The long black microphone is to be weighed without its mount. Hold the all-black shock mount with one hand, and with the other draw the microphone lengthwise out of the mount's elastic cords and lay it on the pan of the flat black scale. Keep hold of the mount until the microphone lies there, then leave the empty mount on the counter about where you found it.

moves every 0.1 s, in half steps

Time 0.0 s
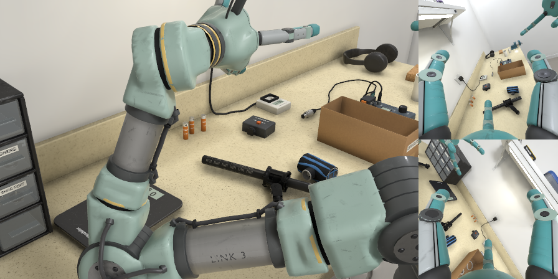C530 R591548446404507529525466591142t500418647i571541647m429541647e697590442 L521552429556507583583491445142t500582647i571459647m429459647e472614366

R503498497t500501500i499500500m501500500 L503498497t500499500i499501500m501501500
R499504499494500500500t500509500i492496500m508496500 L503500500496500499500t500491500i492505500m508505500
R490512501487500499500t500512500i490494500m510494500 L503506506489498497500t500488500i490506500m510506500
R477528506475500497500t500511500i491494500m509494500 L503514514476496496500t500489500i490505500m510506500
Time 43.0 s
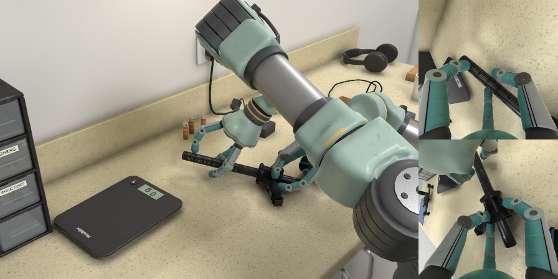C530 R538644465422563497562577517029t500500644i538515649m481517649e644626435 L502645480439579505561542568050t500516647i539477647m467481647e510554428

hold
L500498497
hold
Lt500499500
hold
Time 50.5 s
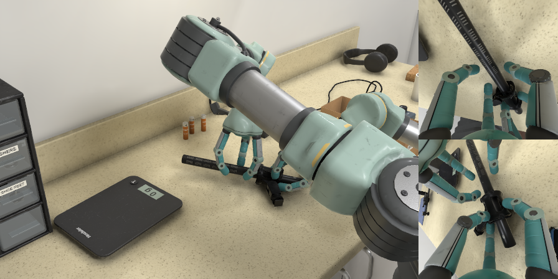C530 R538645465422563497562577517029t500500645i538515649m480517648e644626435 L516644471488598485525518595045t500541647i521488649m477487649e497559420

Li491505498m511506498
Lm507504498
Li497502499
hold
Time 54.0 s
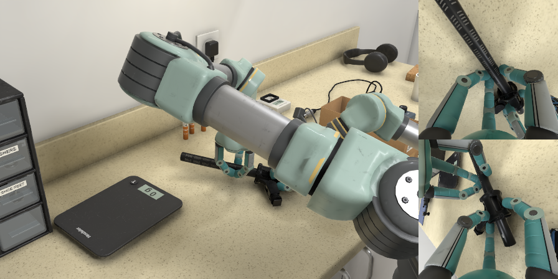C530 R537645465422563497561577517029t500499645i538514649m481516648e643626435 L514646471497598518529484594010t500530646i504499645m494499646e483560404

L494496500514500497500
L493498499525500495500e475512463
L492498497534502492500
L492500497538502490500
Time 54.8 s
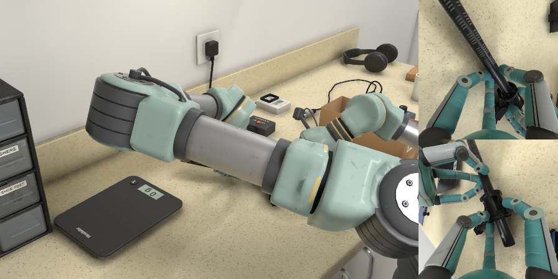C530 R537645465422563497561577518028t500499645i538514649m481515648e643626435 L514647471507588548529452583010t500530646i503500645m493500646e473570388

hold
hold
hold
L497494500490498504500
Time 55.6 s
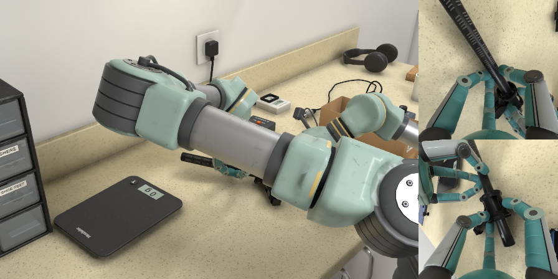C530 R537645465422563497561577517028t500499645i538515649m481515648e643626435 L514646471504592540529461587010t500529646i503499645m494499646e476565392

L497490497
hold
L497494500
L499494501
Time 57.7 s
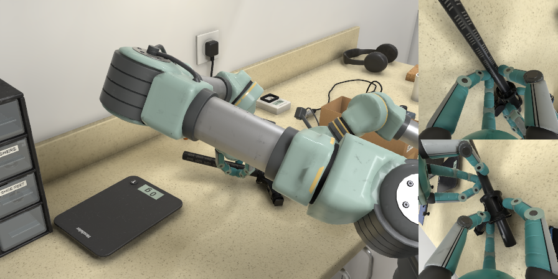C530 R538644465422563497562577517029t500500645i538515649m481517649e644626435 L515645471502594534528467590010t500529646i503499646m494499646e479562396

L500494500483500506500
L500494500483498506500m533517470
L501492499483498506500
L503492500483498506500
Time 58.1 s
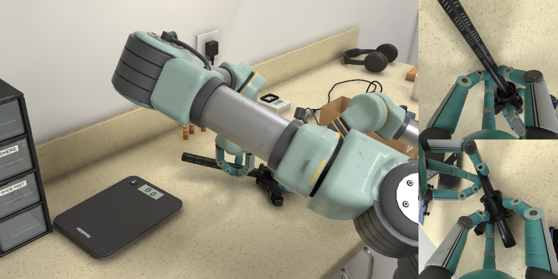C530 R538645465422563497562577517029t500499645i538515649m481517649e644626435 L515645471498597525528477593009t500528645i503499646m494499646e483559401

L503494500483498506500
L503494500484498504500
L503494500484498504500t500478490i472516474m530515474
Lt500482493i476513480m526513480
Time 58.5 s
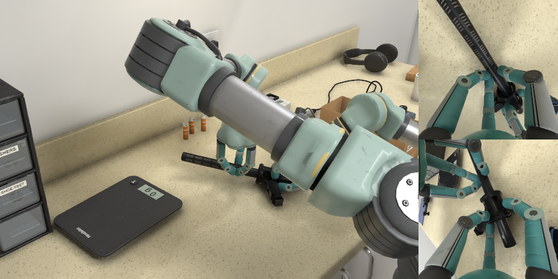C530 R538645465422563496562577517029t500499645i538515649m481516648e644626435 L515645471496599515528487595009t500527645i504498646m494498646e487556406

L503496497t500486495i481511485m521511485
Lt500491497i485508489m516508489
Lt500495499i490505494m511505494
Lt500497500i493503496m508503496
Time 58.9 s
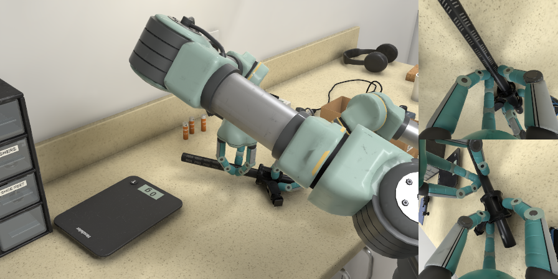C530 R538645465422563497562577517029t500500645i538515649m481516648e644626435 L515645471495599513528489595010t500528646i505499646m494499647e488555407

Lt500508500i507495500m494494500
Lt500513499m494494500
Lt500514498i507495500m494494500
Lt500507500i505496501
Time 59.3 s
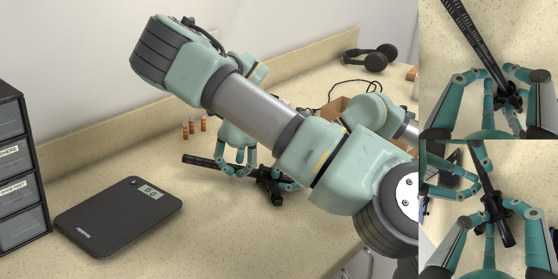C530 R538645465423563497562577517029t500500645i538515649m481516648e644626435 L515645471495599513528489595027t500540645i510495646m489494646e488555407

Lt500500501
Lt500497501
Lt500497501m499500500
hold
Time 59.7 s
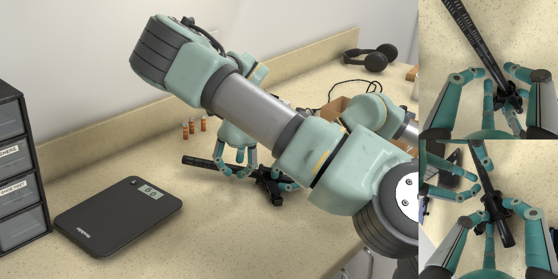C530 R538645465422563497562577517029t500499645i538515649m481516648e644626435 L515645471495599513528489595030t500539646i513492647m487492646e488555407

hold
hold
L503504500
L503510500
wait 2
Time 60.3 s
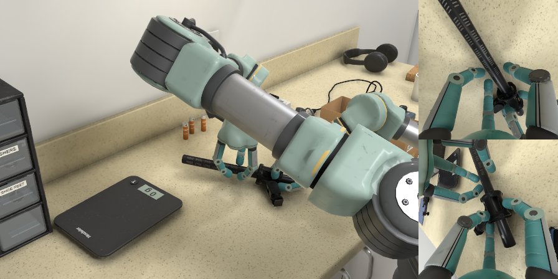C530 R538645465422563497562577517029t500500645i538515649m481516648e644626435 L515646471495599513528489595030t500539646i513492647m487492646e488556408

L501498499
hold
hold
hold
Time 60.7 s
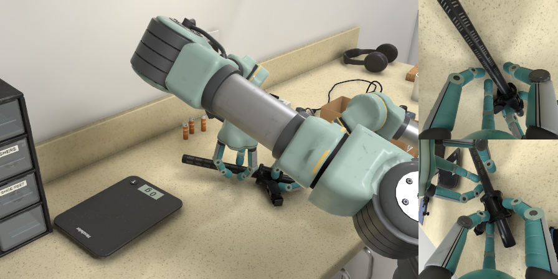C530 R538645465423563497562577517029t500499645i538515649m481516648e644626435 L515646471495599513528489595030t500539646i513492647m487492646e488556408

hold
hold
L500498497
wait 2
Lt500495500i495503500m504502500
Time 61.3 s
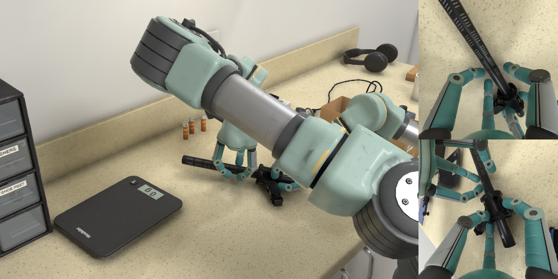C530 R538645465422563497562577517029t500499645i538515649m481516648e644626435 L515647471495599513528489595030t500539646i513492647m487492646e488556408

L503498497
Lt500495500i495503499m504502500
Lt500495500i495503499m505502500
Lt500495500i495503500m504502500
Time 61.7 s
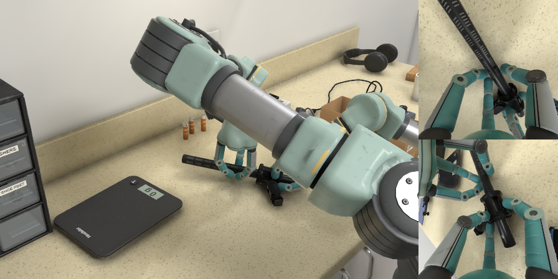C530 R538645465422563497562577517029t500500645i538515649m481516648e644626435 L515647471495599513528489595019t500533646i508495647m491495647e488556408

Lt500495500m505503500
Lt500499500i499501499m502501499
Lt500489496i487508490m514508490
Lt500479491i475514479m525514479
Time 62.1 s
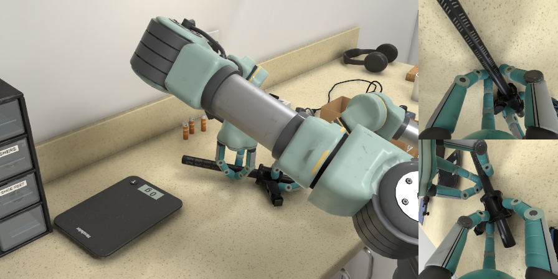C530 R538645465422563497562577517029t500499645i538515649m481516648e644626435 L515647471495599513528489595014t500531647i506497647m494497646e488556408

Lt500472486i469518470m531517471
Li470517472m530517473
Lt500473488i470517472
Lt500474488
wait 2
L500498497507502499500
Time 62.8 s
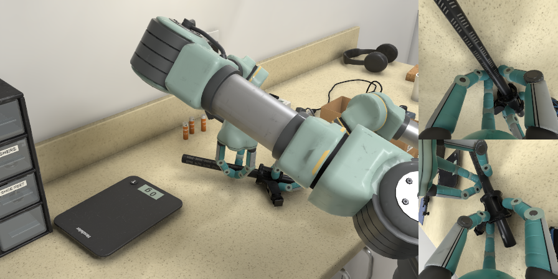C530 R538645465422563497562577517029t500500645i538515649m481516648e644626435 L515647471495599513528489595010t500529645i505497645m495497645e488556408

L500498494514502497500
L500498494520502494500
L500496494523502494500
L501498496523502494500
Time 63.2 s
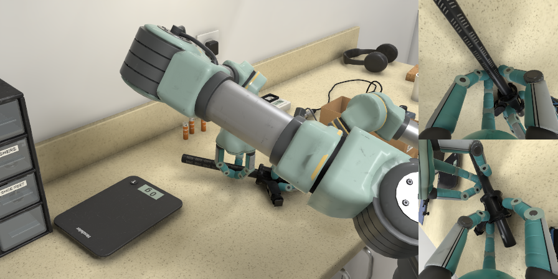C530 R538645465422563497562577517029t500499645i538515649m481516648e644626435 L515647471498598522528479594010t500529645i505497645m495498645e484558403

L501498496523502494500
hold
L503496497509500497500
hold
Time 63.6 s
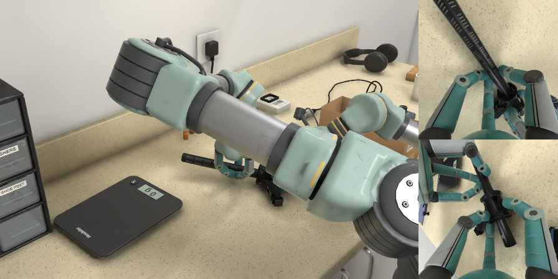C530 R538645465422563497562577517029t500499645i538515649m481516648e644626435 L515647471500595532529470591010t500529645i505497645m495498645e480561398

hold
hold
L500498497509502497500
L497500497518502496500
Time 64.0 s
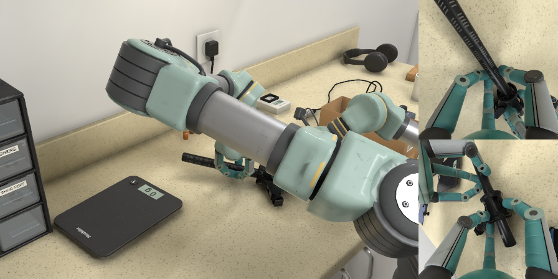C530 R538645465422563497562577517029t500500645i538515649m481516648e644626435 L515647471501594533528468591010t500529645i505497645m495497645e480561398

L496502496527502493500
L496502496528502492500
L496500496528502492500
L497500497527502493500
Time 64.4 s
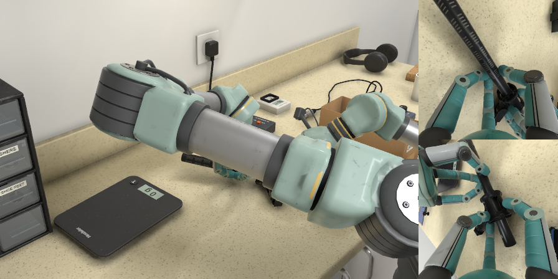C530 R538645465422563497562577517029t500500645i538515649m481516648e644626435 L515648471505588547528454584010t500529645i505497645m495498645e475568390

L497500497520500494500
hold
hold
hold
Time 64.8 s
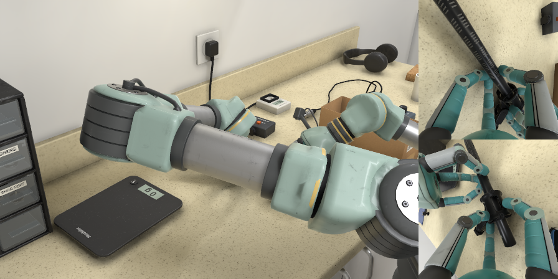C530 R538645465422563497562577517029t500499645i538515649m481516648e644626435 L514648471507584554527446580010t500529646i504498645m495498645e472572386

L499498499511500497500
L499500499521500496500e487524473
L497502497530502493500
L499502499528502492500e486528466
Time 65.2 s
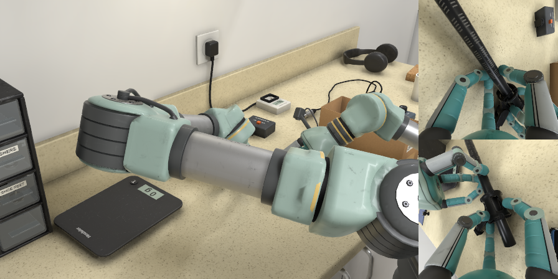C530 R538645465422563497561577517029t500499645i538515649m481516648e644626435 L514648471509578562527438574010t500529646i504498645m495498645e471575382

L499500499513500496500
L500496500493498501500
L500492500477496506500e521444544
L500490500472496508500
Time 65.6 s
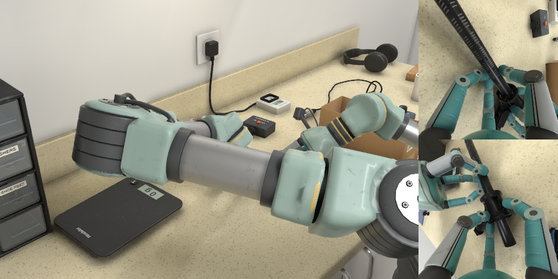C530 R538645465422563497562577517029t500500645i538515649m481516648e644626435 L514648471510578562526437573010t500529646i505498645m495498645e471573382

L500490500470498510500
L500490500470498510500
L500492500469496508500
L500492500470496507500
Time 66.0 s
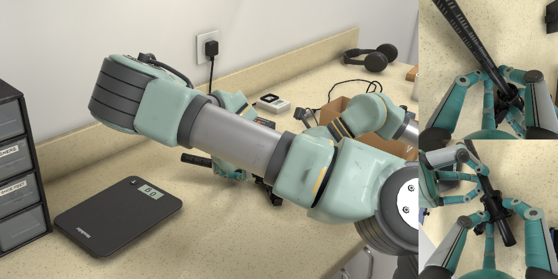C530 R538644465422563497561577517029t500499645i538515649m481516648e644626435 L514648471505587548528452583010t500528645i504497645m495497645e477562391

L500492500469496508500
L500492500472498508500
L501492501479498507500
Lm530517472
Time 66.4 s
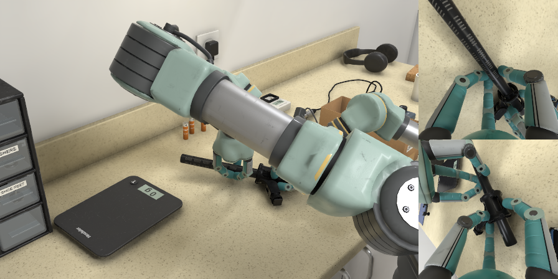C530 R538644465422563497561577517029t500499645i538515649m481515648e644626435 L514647471501594533529468590010t500528645i504496645m494497646e483555399

hold
hold
hold
L499496499489498503500
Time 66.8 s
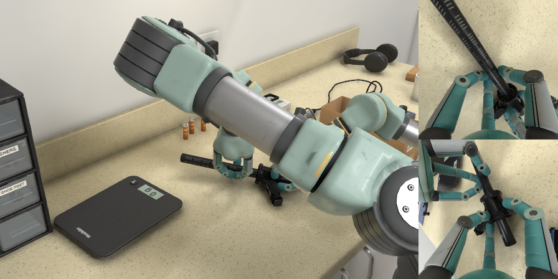C530 R538645465422563497561577517028t500500645i538515649m481516648e644626435 L514647471501595532529469591010t500528645i504497645m495497646e484554400

L500494500479498507500
L500492503469498508500
L500492503466498511500
L500492503465496510500
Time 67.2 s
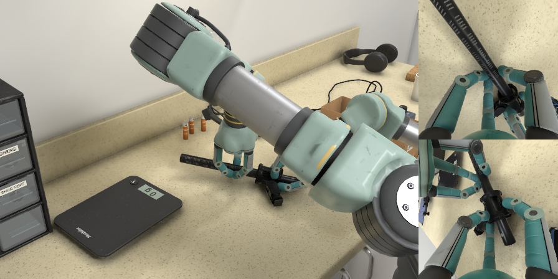C530 R538645465422563496561577517029t500499645i538515649m481516648e644626435 L514647471497598517529484595010t500528645i504497645m495497646e490551407

L501492501466496511500
L503492503466496508500
L503492503469498508500
L503494500486498503500
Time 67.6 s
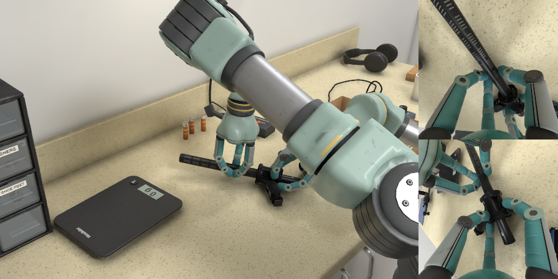C530 R538645465422563496561577517029t500499645i538515649m481516648e644626435 L514646471491600497527505596010t500528645i504497645m495497646e499549416

L501498496507500499500
L499500493523502494500
L500500492528502495500
L500500494528502495500
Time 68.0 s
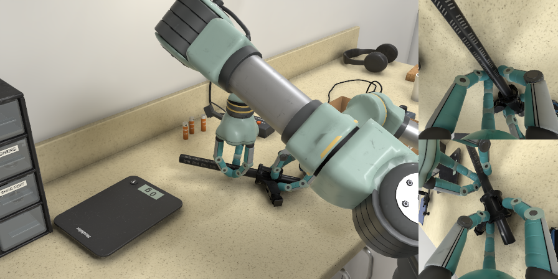C530 R538645465422563497562577517029t500500645i538515649m481516648e644626435 L514646471493600505528498596010t500528645i504497645m495497645e496549413

L501500496528502492500
L501500496528502492500m530517473
L500500494527502493500e458520457
L501498496520502494500
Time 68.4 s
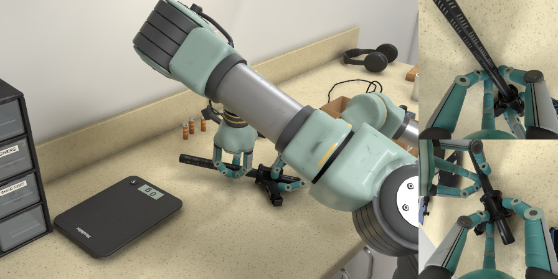C530 R538645465422563497562577517029t500499645i538515649m481516648e644626435 L514647471497598521528481594010t500528645i505497645m495497645e489551405

hold
hold
hold
L493496501503500500500
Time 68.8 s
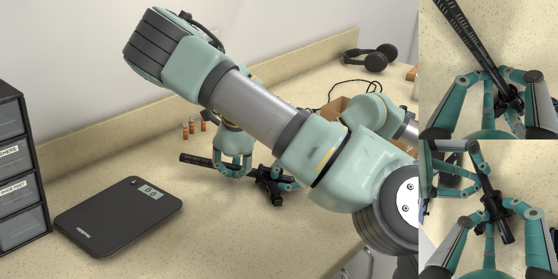C530 R538645465422563497562577517029t500499645i538515649m481516648e644626435 L514647471499597525528476593010t500528645i505497645m495497645e487552403

L480496503
L459494507506500500500
L443492511507500499500
L431490515
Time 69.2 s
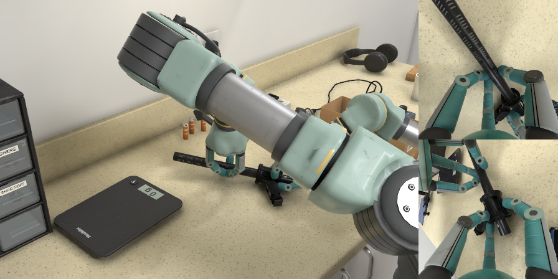C530 R538645465422563497561577517029t500499645i538515649m481516648e644626435 L509646472499596528529474592010t500528645i504497645m495497645e484554400

L424490519507500499500
L418490519
L421492519507500499500
L426492516
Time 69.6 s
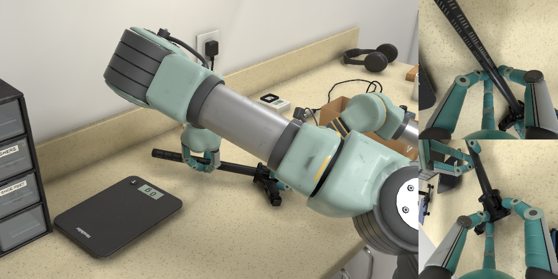C530 R537644465422563497561577517027t500499645i538514649m482515648e644626435 L495645476501595531529470591010t500528645i504497645m495497645e480557396

L442494512507500499500
L458494508506498500500
L473494504506498500500
L487494501
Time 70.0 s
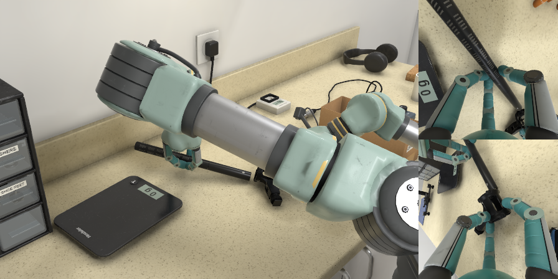C530 R538644465422563497561577517027t500500645i538514649m482515648e644626435 L486645478501594534528467590010t500528645i504497645m495497645e478560394

L497494500503500500500
L501494499
hold
hold
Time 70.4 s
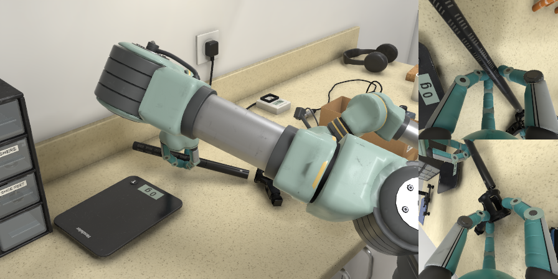C530 R538644465422563497561577517028t500499645i538514649m482515648e644626435 L486645478501594535528466590010t500528645i504497645m495497645e478561393

L494488489497504500500
L483478477496508499500
L465462459492514500500
L451452445489518500500
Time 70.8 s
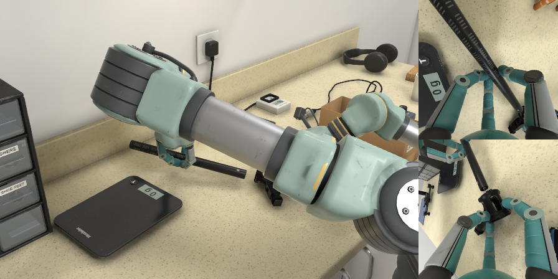C530 R538644465422563496561577517027t500499645i538514649m482515648e644626435 L483642475503594533532468589010t500528645i504497645m495497645e477561390

L435448429484524498500
L424454417482528498500e479512448
L416468409479532498500
L412486405479534498500
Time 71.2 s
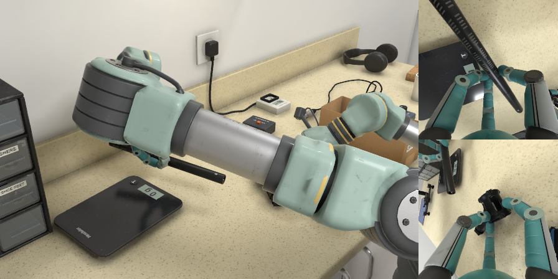C530 R538644465422563497561577517027t500500645i538514649m482515648e644626435 L470635462508597523545476586010t500528645i504497645m495497645e473562380

L412502405479534498500
L416514406479532498500
L428528419482528501500
L442540433484522501500
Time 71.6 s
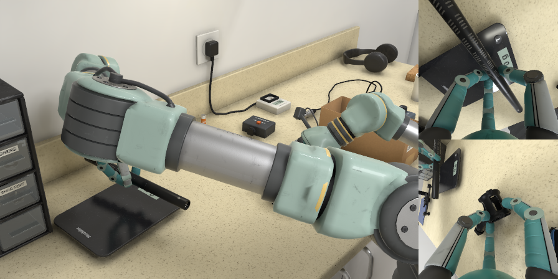C530 R538644465422563497561577517028t500499645i538514649m482515648e644626435 L456637447512599510561485578010t500528645i504497645m495497645e471565375

L462542453490514501500
L476536470493508501500
L490520484
L497508491497502500500
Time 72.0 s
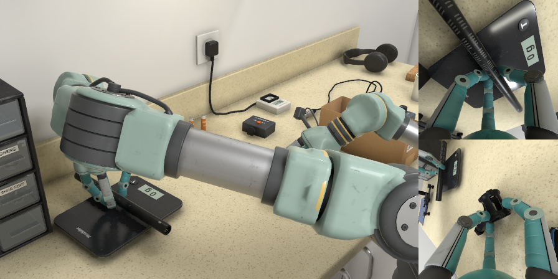C530 R538644465422563497561577517027t500499645i538514649m482515648e644626435 L450645441512599504566489574010t500528645i504497645m495497645e470568375

hold
hold
L504494496
hold
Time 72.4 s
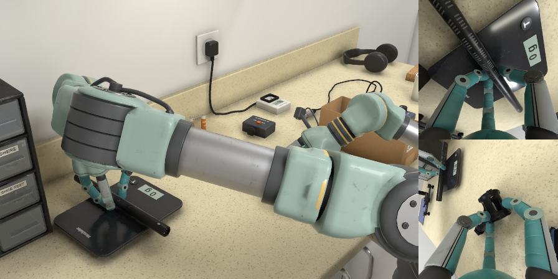C530 R538644465422563497561577517027t500500645i538514649m482515648e644626435 L450645440512599503567489574010t500528645i504497645m495497645e470568375

hold
hold
hold
hold
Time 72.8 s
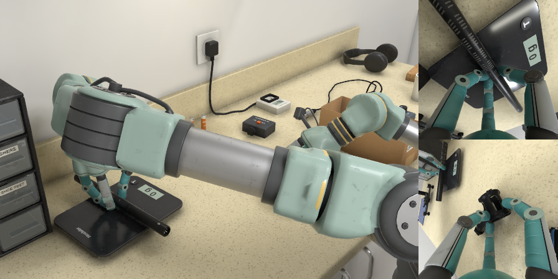C530 R538644465422563497561577517028t500499645i538514649m482515648e644626435 L450645440512599503567489574010t500528645i504497645m495497645e470568375

L506494494
hold
hold
hold
hold
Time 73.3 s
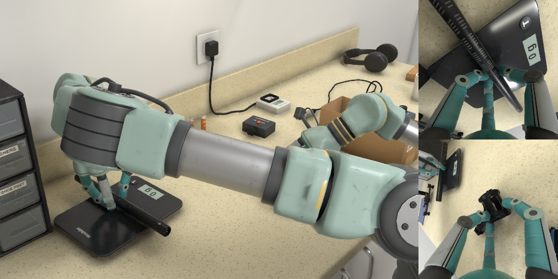C530 R538644465422563497561577517027t500499645i538514649m482515648e644626435 L450645440512599503567489574010t500528645i504497645m495497645e470568375

L501500496
L501504496
L504506496
L504506496
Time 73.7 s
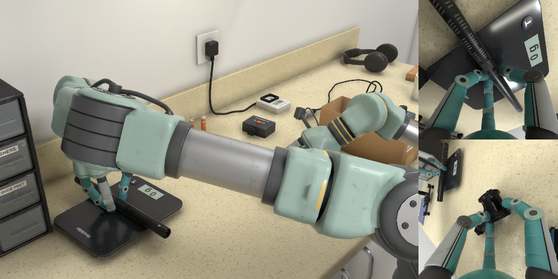C530 R538644465422563497561577517027t500500645i538514649m482515648e644626435 L450646440512599503567489574010t500528645i504497645m495497645e470568375

L504506496
L501508496
L503506497
R501498499500500500500 L504496496
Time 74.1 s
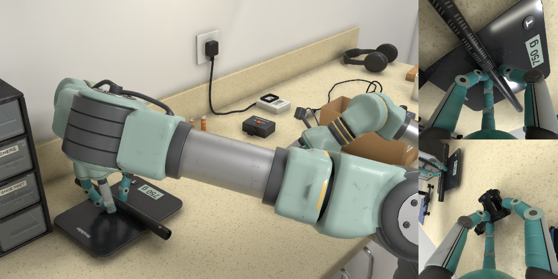C530 R538644465422563497561577517027t500499645i538514649m482515648e644626435 L450647440512599503567489574010t500528645i504497645m495497645e470569376

hold
hold
R503498497 L501496496
hold
